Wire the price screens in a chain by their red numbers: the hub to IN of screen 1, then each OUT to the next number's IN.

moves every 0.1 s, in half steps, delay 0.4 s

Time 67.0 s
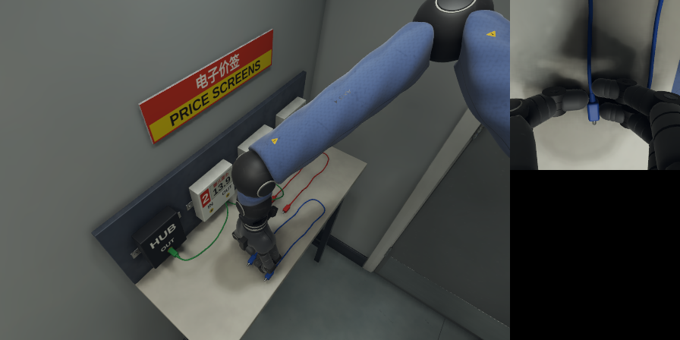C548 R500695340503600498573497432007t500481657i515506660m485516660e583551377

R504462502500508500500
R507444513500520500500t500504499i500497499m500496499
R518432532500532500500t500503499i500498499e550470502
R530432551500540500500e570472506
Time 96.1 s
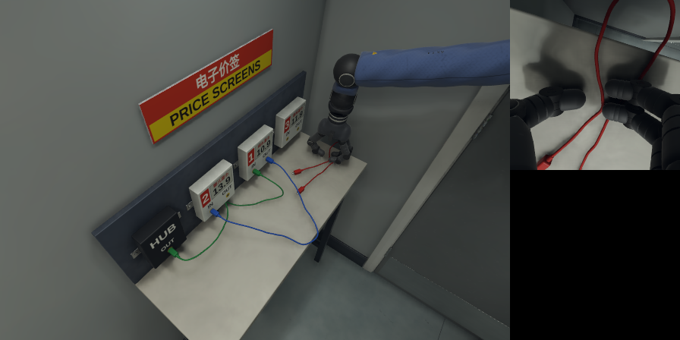C548 R567694438500600500590500456020t500478658i515520660m485520660e651568379

R498472496500502500500m500499500
R496452494500510500500
R493438491500518500500
R483432487500522500500
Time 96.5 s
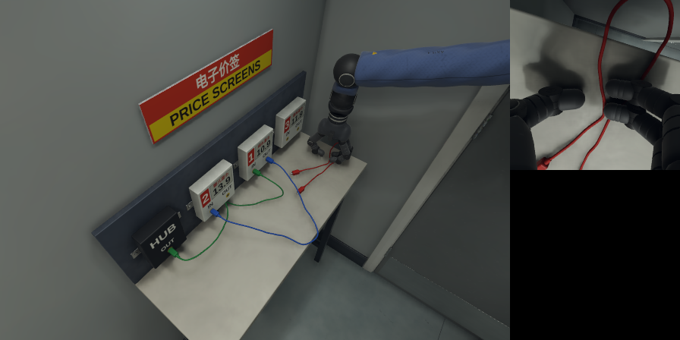C548 R567694438500600500590500456022t500477658i515521660m485522660e651568379

R473434482500522500500
R460448475500522500500e474478504
R449466466498522500500
R441484461498522500500
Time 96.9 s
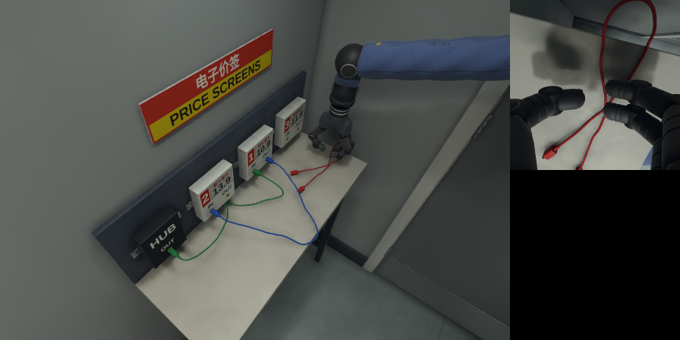C548 R566685437500600501586500450021t500477658i515521660m485521660e653566379

R441500461500522500500
R443512463500522500500
R449518466500522500500
R464520475500522500500
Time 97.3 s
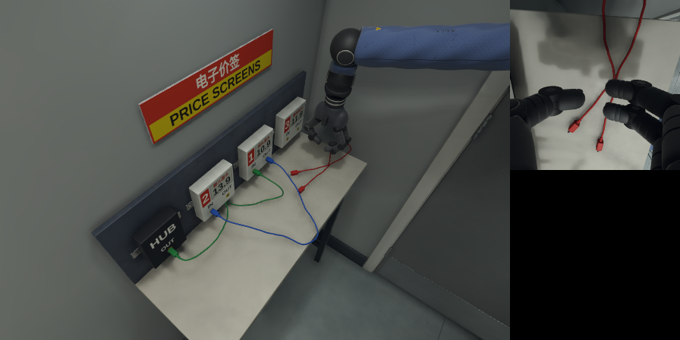C548 R557675432500600501577501436021t500477658i515521660m485521660e649561379

R477514484500522500500
R491508491
R498500496500504502500
hold
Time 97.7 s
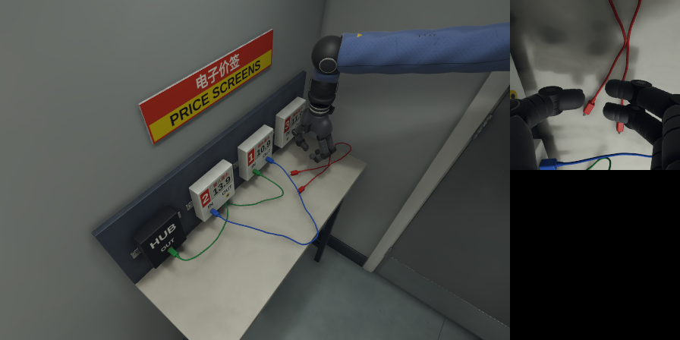C548 R546677425501600500565500424021t500477658i515521660m485521660e641562381

hold
R493504489500508500500
R487512483500518500500
R486520481500522500500e482512505
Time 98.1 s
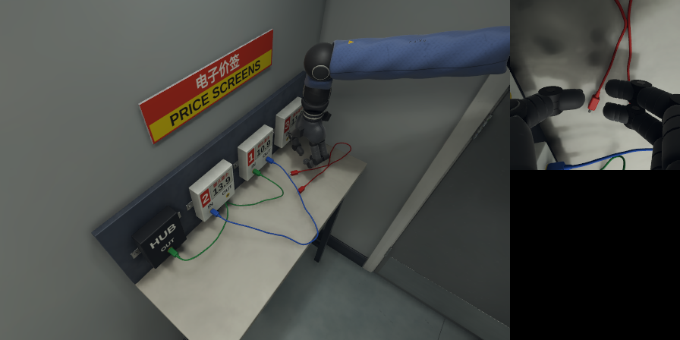C548 R542680423501600500557500418021t500477658i515521660m485521660e638564381

R488526481500522500500e482514505
R489532483500522500500e484520505
R491536487500522500500e486524505
R495536492500522502500e492522503
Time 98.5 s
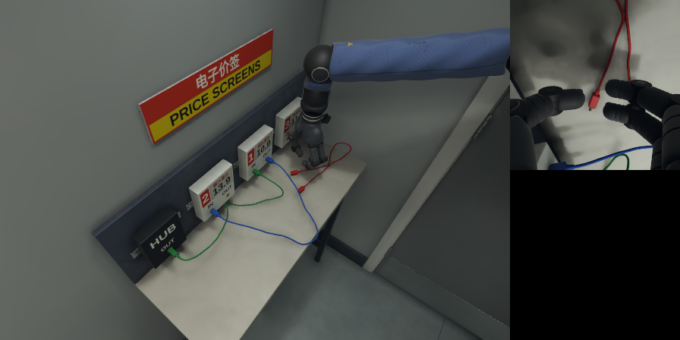C548 R541682421500600500551500414021t500477658i515521660m485521660e638565382

R496534494500520502500
R500524494500512500500
R500512496
hold
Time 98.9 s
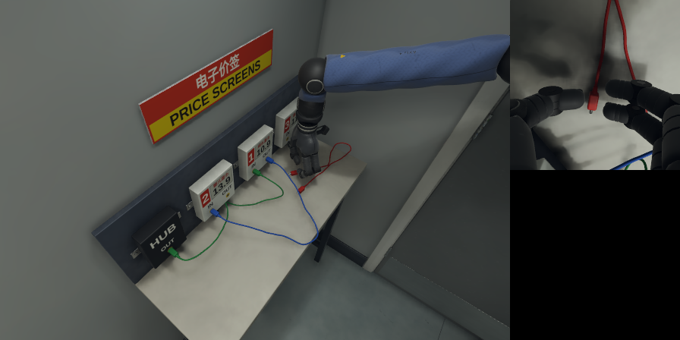C548 R539688419501600500538500408021t500477658i515521660m485521660e635568382

hold
Rt500505501i500496501m500496501
hold
Rt500504500i500496500m500495500
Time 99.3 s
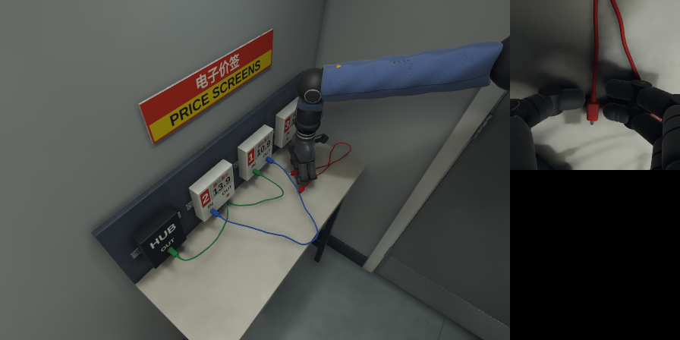C548 R538695418501600500527499404021t500477658i515520660m485521660e634570383

Rt500503500i500495500m500495500
Rt500503500i500495500m500495500
Rt500498500i500495500m500500501
Ri500495500m500501500
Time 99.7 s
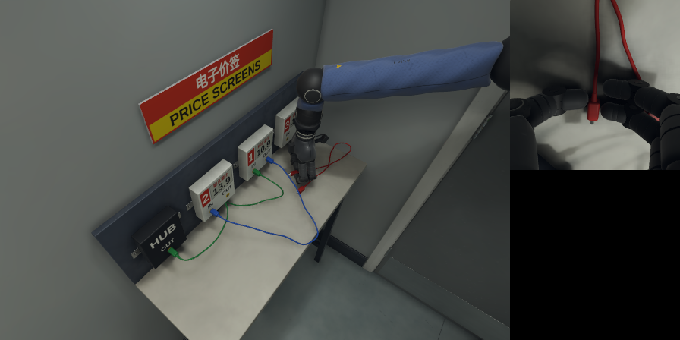C548 R538695418500600500527500404014t500481659i515517660m485517660e634570383

Ri500495500
Ri500495500
Ri500496500
Ri500496501
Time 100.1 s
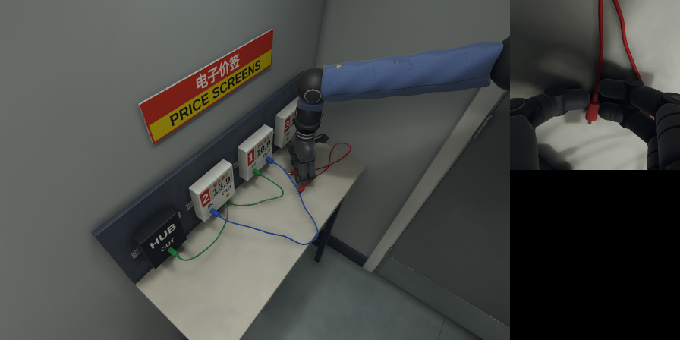C548 R538695418500600500527500404009t500482659i515513660m485514660e634570383

Ri500496501
Rt500502500i500501500
Rt500505499i500499499m500497499
Rt500508497i500497498m500495498
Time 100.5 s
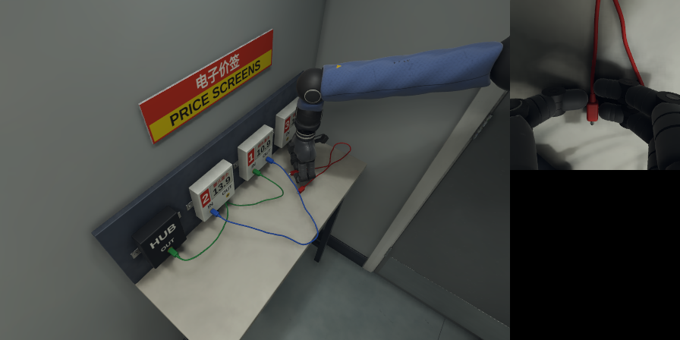C548 R538695418500600500527500404008t500480658i515507660m485515660e634571383

Rt500508497i500495498m500494498
R502494498m500494498
R502486498t500507497i500495498m500493498
R500472498502504500500t500506498i500496498m500494498
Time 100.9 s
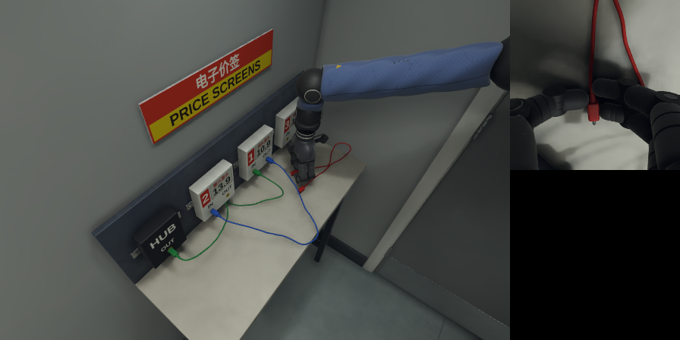C548 R538695418500600500527500404006t500482658i515506659m485515659e634570383

R500458498502514502500t500504499i500497499m500495499
R502448498500526502500t500503499i500498499
R504448500498536500500
R504450504500540500500t500504498i500497498e500480498
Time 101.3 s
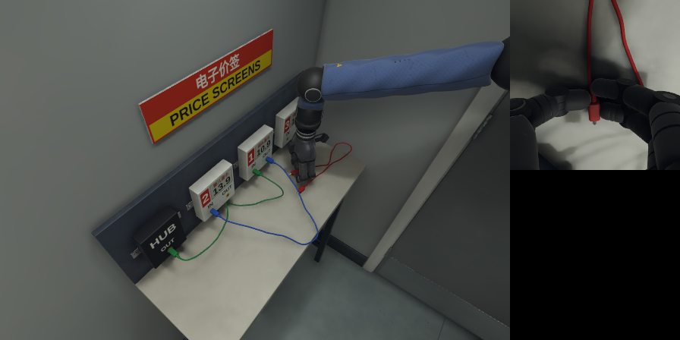C548 R538694418500600500527499404004t500484658i515505660m485515660e634570383

R505450506500542500500t500505498i500496498m500494497e500466496
R511454511500544502500t500506497e508472495
R518464520500544500500t500507497i500495498m500493497
R524476530500542500500t500507496i500495497m500492496
